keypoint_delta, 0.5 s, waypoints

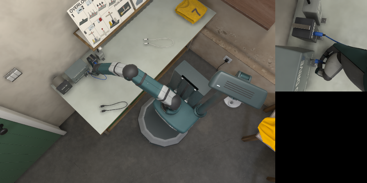R -427 1545 652, -83 56 -6, 50 78 38, 2, tips 18 34 106, 19 57 108, 7 44 63. Base. Camera 1583, -2 95 31, 100 2 0

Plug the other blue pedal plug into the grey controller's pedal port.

R492500507502503502498496499t501513493i502487493m500501500 B500500500
